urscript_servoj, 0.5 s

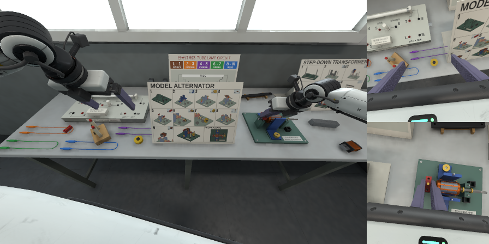R joints 87 46 -98 74 -98 52 21, 669 -298 104, 46 11 -88, 19 -98 -2, 15. L joints 90 79 -73 129 -100 91 60, 430 342 250, 41 7 -91, 18 -98 0, 128. Torso joints 381. Base. Head 12 48. Camera 147 17 548, 65 14 -75, 21 -98 0
servoj([1.5111, 0.7955, -1.7167, 1.2870, -1.7140, 0.9014, 0.3749]) # right
rq_move(225) # right
servoj([1.5766, 1.3719, -1.2721, 2.2600, -1.7501, 1.5913, 1.0399]) # left
rq_move(0) # left
set_torso([0.381])
set_base([0.000, 0.000, 0.0000])
set_head([0.2140, 0.8438])

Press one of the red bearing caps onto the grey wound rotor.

servoj([1.4877, 0.7862, -1.7189, 1.2693, -1.7207, 0.8790, 0.3717]) # right
rq_move(255) # right
servoj([1.5762, 1.3700, -1.2726, 2.2578, -1.7507, 1.5914, 1.0395]) # left
set_base([0.000, 0.000, -0.0004])
